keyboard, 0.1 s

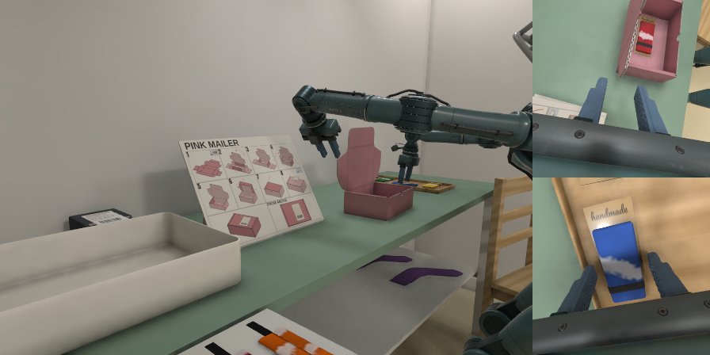R 636 298 1692, -10 99 9, 69 0 73, 66. L 200 119 1158, 43 77 47, 76 -3 -64, 36. Base. Camera 331, 0 17 99, 100 0 0

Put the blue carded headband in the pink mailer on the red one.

R> f2
